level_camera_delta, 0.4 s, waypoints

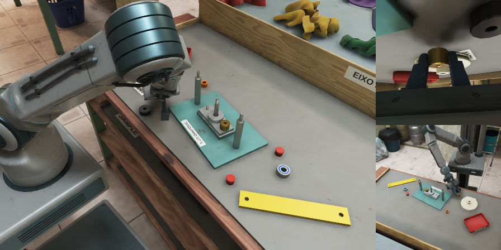R -99 615 776, -16 72 68, -97 1 -24, 28. Base. Camera 661, 0 70 71, 100 0 0

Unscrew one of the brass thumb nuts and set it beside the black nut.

R498520501501500501472 B500500500
